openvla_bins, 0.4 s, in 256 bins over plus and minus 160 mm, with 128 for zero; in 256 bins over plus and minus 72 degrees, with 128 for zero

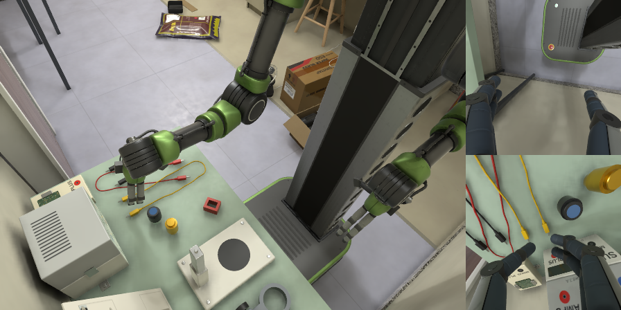R -279 106 871, -25 68 69, 36 73 -58, 24, tips 0 -21 146, 12 20 147, -12 20 147. L 357 192 879, -20 67 72, 78 -33 53, 126, tips 0 75 145, 12 -74 147, -12 -74 147. Base. Camera 873, 4 -59 -81

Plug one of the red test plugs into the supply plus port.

121 153 147 134 135 124 49 128 128 128 128 128 128 128 128 128 128 128 128 128 128 128 255 128 128 128 128 128 128 128 128 128 128 128 128
